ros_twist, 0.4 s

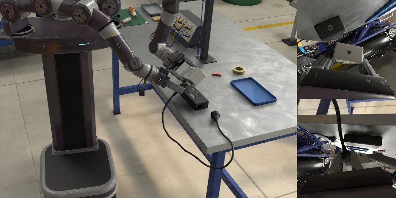R 371 438 95, 17 84 -51, -94 -2 -35, 27. L 263 514 103, 88 44 -20, -26 78 58, 69. Camera 1734 -12 955, -82 19 -54, 22 98 2

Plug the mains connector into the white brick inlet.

right_twist: {linear: {x: -0.015, y: 0.040, z: -0.022}, angular: {x: -0.01, y: 0.03, z: 0.02}}
right_gripper: {position: 0.017}
left_twist: {linear: {x: 0.000, y: 0.000, z: 0.000}, angular: {x: 0.00, y: 0.00, z: 0.00}}
left_gripper: {position: 0.059}
